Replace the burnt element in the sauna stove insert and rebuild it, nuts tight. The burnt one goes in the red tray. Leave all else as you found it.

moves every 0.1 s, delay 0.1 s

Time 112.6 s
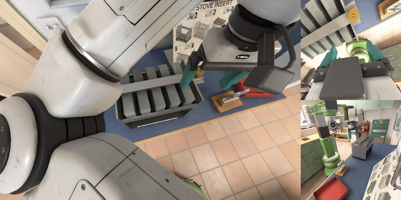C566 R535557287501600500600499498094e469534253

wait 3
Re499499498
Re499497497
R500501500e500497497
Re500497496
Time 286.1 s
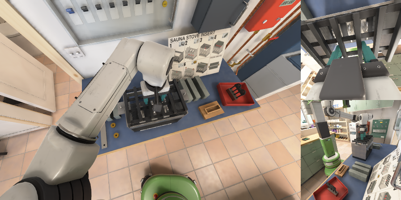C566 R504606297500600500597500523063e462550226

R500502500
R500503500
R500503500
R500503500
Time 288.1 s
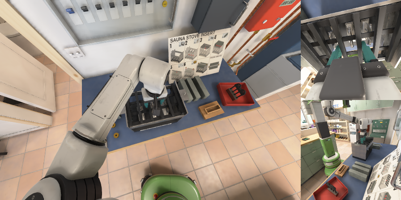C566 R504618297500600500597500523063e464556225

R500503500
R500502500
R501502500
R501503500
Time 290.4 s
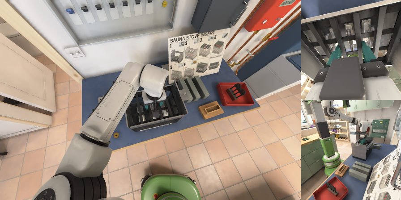C566 R504624297500600500597499523069e465560225

R500498499
R500489499
R500478500
R501465500
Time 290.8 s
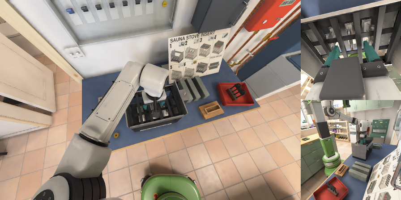C566 R504623297500600501597499523076e465559224

R498457500499500500496
R486457501e491472501
R472462503500500500491e491474494
R457475504e492481487
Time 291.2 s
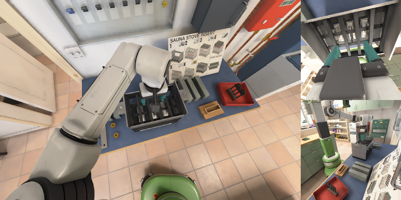C566 R502606297500600500597500523076e462550226

R447490505500499500488e494488485
R443499506
R443501506500499500496
R443505506
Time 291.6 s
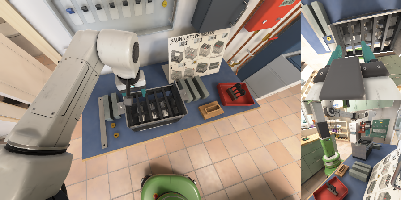C566 R481600299501600500597499524063e459544220

R443509506500500501495e499496499
R445515506500500501500e500498504
R447521506500499501495e502503508
R452530505e504509512
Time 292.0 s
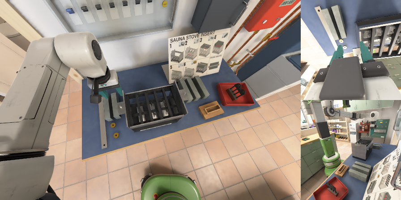C566 R456603302501600500597499525054e459543220

R457537504500499501496
R465544504
R472549504501500501495
R482551503501500501500
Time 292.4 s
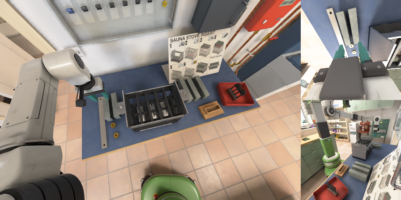C566 R437619303501600499596499526045e461549226

R489548502
R495538501500499501500
R499526501
R500514501
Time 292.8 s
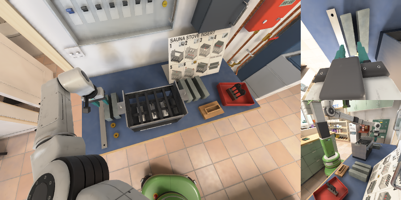C566 R431638304501600500596500527040e466558233

hold
hold
hold
hold
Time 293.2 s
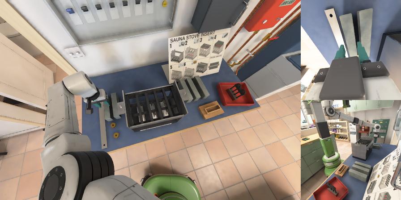C566 R431642304500600500596500527040e467559234

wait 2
R501510500e502501504
R501520500
R500523500
R500520500
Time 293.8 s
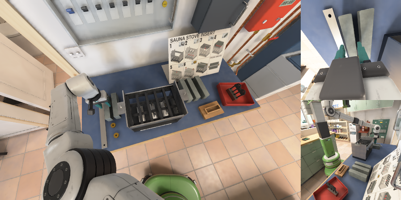C566 R431646304500600500596500527040e469560236

R500514500
R500508500
R500504500
hold
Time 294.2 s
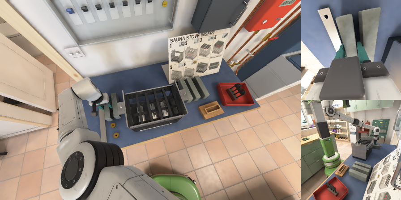C566 R431653304500600500596500527040e471563239

hold
R500499500500500500482
hold
hold
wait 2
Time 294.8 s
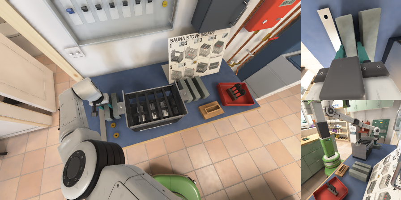C566 R431653304500600500596500527035e471563239

hold
hold
hold
R500489499
R500477499
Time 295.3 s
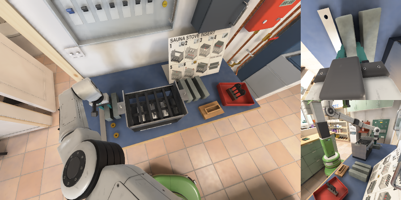C566 R431653304500600500596500527034e471563239

R499461501
R499451501
R500444500e484474483
R502442499501501500500e484472484
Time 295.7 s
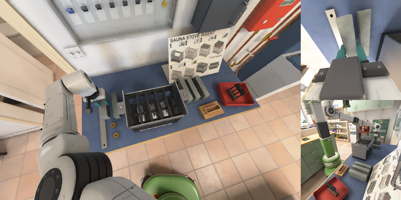C566 R431637304500600500596500527034e467558233

R506441498e486473485
R509441497500501500500e488473486
R514442496e490475484
R520445495e491476485
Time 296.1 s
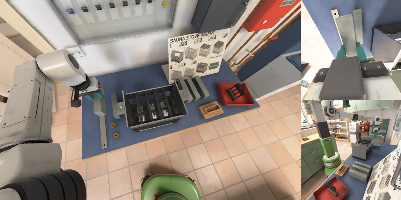C566 R434614303500600500597500526034e461547226

R527450493e492477484
R535455491500501499500e494482482
R542464488e495486483
R547472487500501500500e497492485
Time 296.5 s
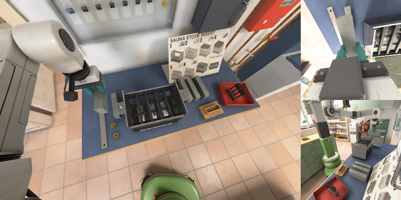C566 R447595300500600500597500525034e458539219

R552482486e498497486
R553491486e499501489
R551504486500501499500e501510494
R546514488e502514496
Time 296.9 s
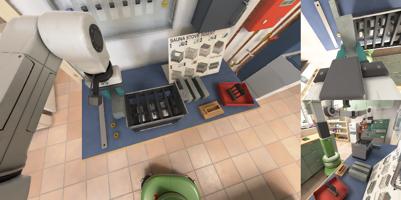C566 R469590294499600500597500524034e457537213

R531528492e503518497
R514536496e504520497
R503531499
R501520500500501500500
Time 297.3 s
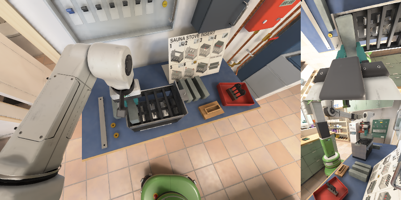C566 R480604291500600500597500524034e458545212

R500508499
hold
hold
hold
R500497500
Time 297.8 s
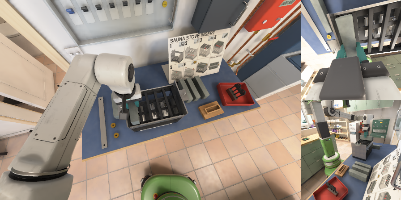C566 R480608291500600500597500523034e459549211

R500499500
R500501500
R500502500
R500503500
R501503500
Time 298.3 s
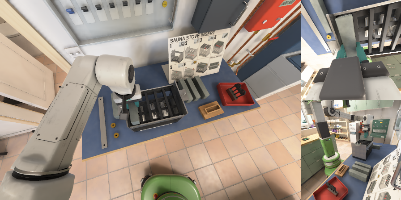C566 R480609291500600500597500523034e460550211

R501503499
R500502499
R500502499
R500502500
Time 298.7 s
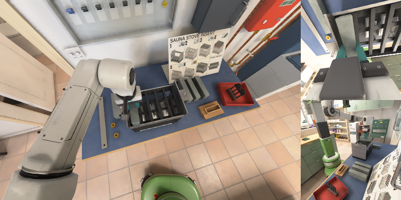C566 R480612291500600500597500523034e460551211

R500503500
R500502500
R500502500
R500502500
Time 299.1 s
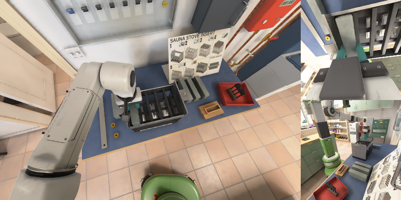C566 R480615291500600500597500523034e460553211

hold
hold
R500497500
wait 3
R500500500500500500510
R500500500500500500505
hold
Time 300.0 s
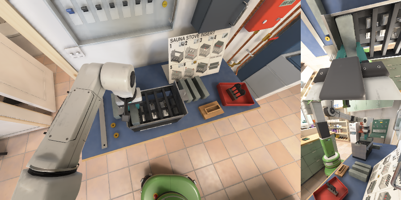C566 R480615291500600500597500523034e461553211

hold
R500499499
R501491499
R501482500
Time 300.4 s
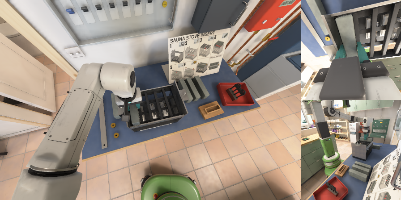C566 R479615291500600500597500523039e461553211

R499472500
R496466501
R483470508500499500500
R469481515e497483511
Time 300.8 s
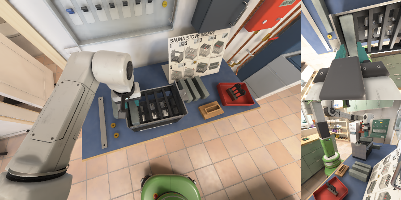C566 R479604292500600500597500523039e459548212

R460495519500499500500e498487512
R456506520
R457519520500499500500
R461527518
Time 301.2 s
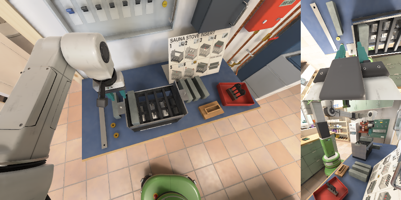C566 R463601299500600500597500524039e458543217

R468536515
R474542512500499501500
R481548509e509518516
R486550507501499501500e510520513
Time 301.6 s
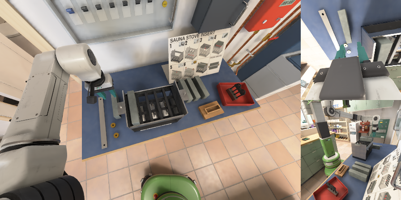C566 R448615306501600499597499526039e461549225

R491548504e510521511
R496544502
R498534501
R499523500
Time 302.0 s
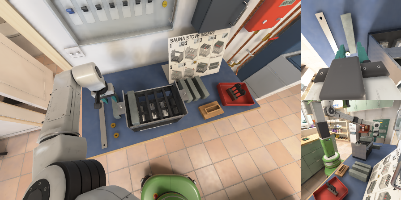C566 R444635308501600500596499526039e466557231

R500511500
hold
R501500500
hold
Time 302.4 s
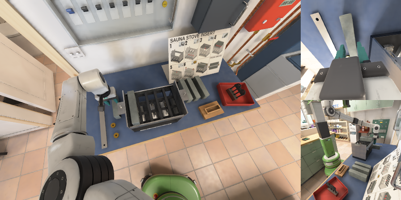C566 R444642308500600500596500526039e467560232

hold
hold
hold
R500510500
R500520500
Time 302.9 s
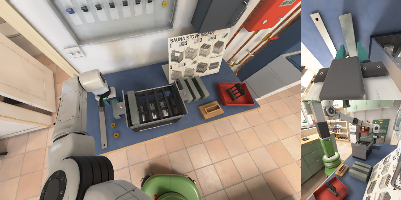C566 R444642308500600500596500526039e467561232

R500524500
R499520499500499500500
R500514500
R500508500
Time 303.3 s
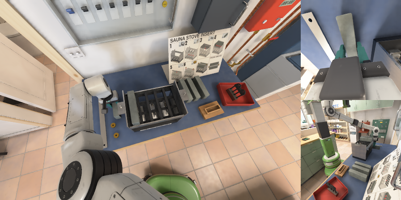C566 R444652307500600500596500527039e470565234

hold
R500501500
R500500500500500500483
hold
hold
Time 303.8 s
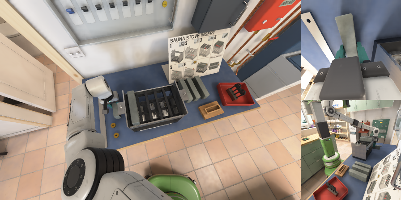C566 R444653308500600500596500527039e471566235

hold
hold
hold
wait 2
R500489500
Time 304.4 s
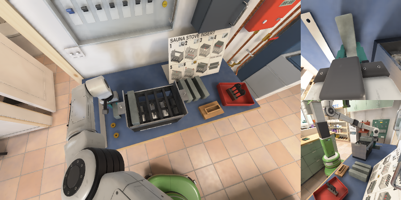C566 R444653308500600500596500527034e471566235

R500477500e492488492
R499464500e488481491
R500454500
R500448500
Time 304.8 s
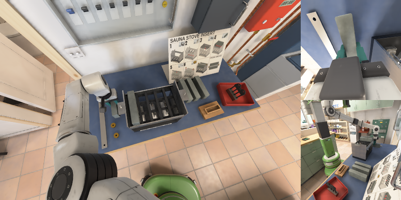C566 R444644307500600500596500527034e468562233

R500444500500501500500
R501443500e488474492
R503443500e489473493
R504443500e490471493
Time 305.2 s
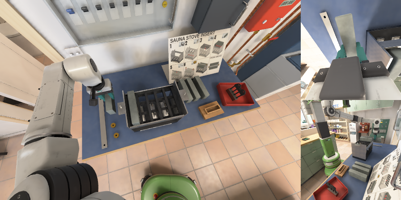C566 R444621307500600500596500526034e463552228

R506444499501501500500e491472494
R510444498e493475492
R515447496e494477493
R526458492e495482492
